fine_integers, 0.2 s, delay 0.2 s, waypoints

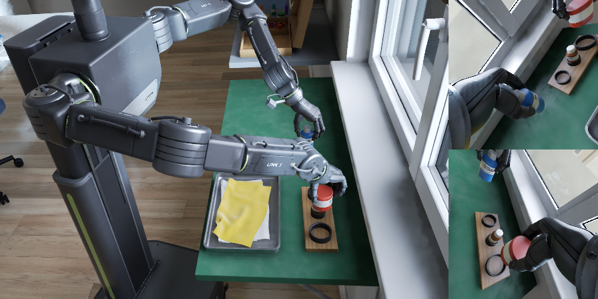R 595 39 159, 0 0 -100, 51 86 0, 43, tips 12 6 105, 17 62 105, 3 62 105, -10 56 102, -23 57 92. L 506 270 163, 0 0 -100, -100 10 0, 33, tips 12 -14 105, 18 -60 106, 4 -61 105, -10 -54 102, -23 -56 92. Base. Camera 693 -741 901, -33 72 -61, 93 36 -9
59517,3948,15883,8356,30281,33,4343,1235,616,10461,1729,6232,10541,292,6205,10526,-1043,5551,10248,-2340,5712,9195,50567,27002,16261,21115,-23233,37,3347,1219,-1437,10467,1789,-5992,10553,410,-6095,10529,-1025,-5359,10218,-2349,-5575,9197,0,0,0

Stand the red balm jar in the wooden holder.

59866,3400,14855,11365,29289,-11,2930,1292,2464,10278,1683,5036,10307,334,5512,10333,-1041,5574,10241,-2333,5699,9193,50554,27007,16287,21118,-23238,28,1890,1390,-3334,10064,1693,-4880,10318,440,-5469,10331,-1025,-5346,10216,-2342,-5561,9194,5,-60,-4
